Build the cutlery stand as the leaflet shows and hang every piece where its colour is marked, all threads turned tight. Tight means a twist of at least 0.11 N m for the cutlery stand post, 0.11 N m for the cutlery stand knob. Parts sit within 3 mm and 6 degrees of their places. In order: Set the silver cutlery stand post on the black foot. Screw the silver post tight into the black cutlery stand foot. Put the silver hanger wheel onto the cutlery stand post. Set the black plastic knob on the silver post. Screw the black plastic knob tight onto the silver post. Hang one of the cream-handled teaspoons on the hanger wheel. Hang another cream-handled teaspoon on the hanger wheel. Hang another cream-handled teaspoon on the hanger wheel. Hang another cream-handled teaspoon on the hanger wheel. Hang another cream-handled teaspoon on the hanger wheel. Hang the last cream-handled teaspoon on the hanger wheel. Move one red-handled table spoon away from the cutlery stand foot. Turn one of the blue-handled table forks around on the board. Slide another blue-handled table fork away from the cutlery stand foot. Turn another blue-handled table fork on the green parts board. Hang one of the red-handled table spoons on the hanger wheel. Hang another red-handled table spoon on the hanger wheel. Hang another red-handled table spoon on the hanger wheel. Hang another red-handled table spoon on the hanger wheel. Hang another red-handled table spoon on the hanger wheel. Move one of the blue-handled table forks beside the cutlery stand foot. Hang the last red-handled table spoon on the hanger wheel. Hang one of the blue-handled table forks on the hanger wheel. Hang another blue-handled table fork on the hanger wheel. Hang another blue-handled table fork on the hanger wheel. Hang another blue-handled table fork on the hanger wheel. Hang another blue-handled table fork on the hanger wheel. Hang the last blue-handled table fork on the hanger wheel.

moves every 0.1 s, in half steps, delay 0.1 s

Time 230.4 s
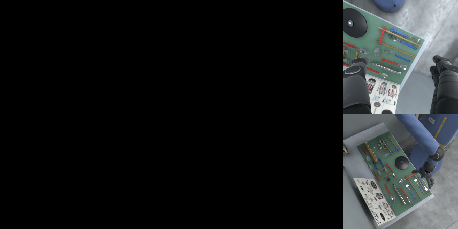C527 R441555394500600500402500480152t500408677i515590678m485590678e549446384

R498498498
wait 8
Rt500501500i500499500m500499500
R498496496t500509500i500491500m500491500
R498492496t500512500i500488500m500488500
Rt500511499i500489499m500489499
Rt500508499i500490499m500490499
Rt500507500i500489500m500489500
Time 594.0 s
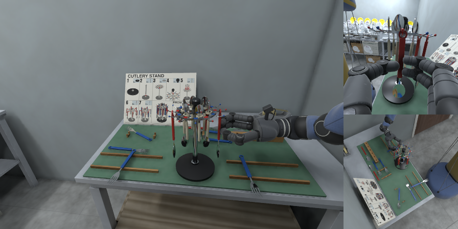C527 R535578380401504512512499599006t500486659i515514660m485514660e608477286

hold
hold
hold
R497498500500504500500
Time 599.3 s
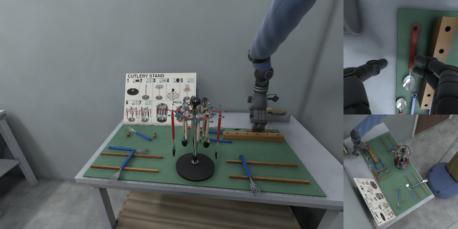C527 R597614447500600500484500401062t500457669i515542671m485542671e567470356

hold
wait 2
R496498495
hold
hold
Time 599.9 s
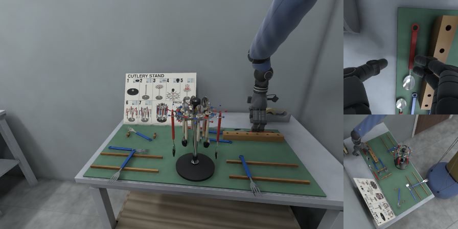C527 R597615447500600500484500401062t500457669i515542671m485542671e567470355

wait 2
R498498497
R498502494
R498504494
R498506497
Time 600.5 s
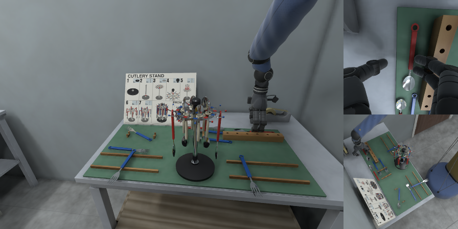C527 R597615446500600500484500401062t500457669i515542671m485542671e567470355

R496506498
R498494497
hold
hold
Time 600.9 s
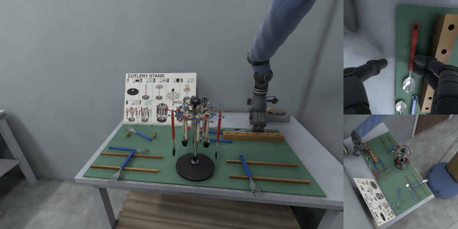C527 R597617447500600500484500401061t500457669i515541671m485541671e566471356

hold
hold
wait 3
R498498497
R498500497
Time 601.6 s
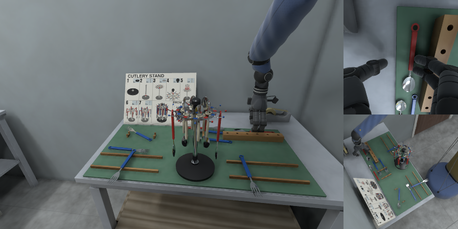C527 R597616447500600500484500401061t500457669i515541671m485541671e567471355

R498500501
R498500504
R498498507500500500500
R498498511
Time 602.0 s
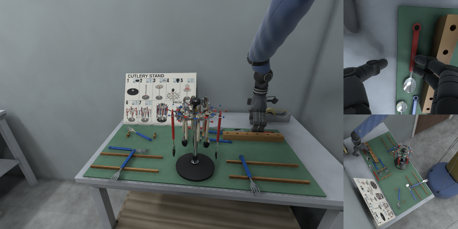C527 R597617447500600500484500401062t500457669i515542671m485542671e565472357

R499498516
R499496516
R500496513m500499500
R499496506
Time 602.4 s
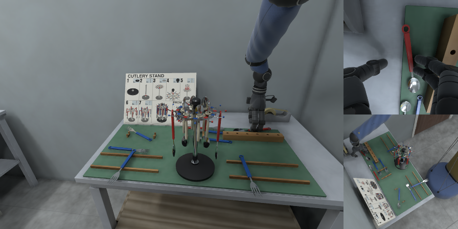C527 R598617451500600500484500401062t500457669i515542671m485542671e559476360

R497496500
hold
hold
Rm500498500
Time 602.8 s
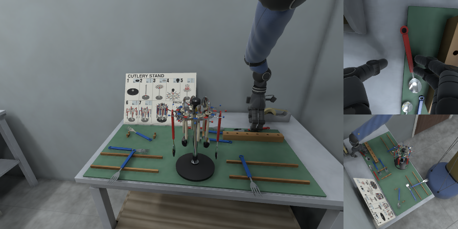C527 R598617452500600500484500401062t500457669i515542671m485542671e557477362

hold
R496486495
R496472495
R498472494
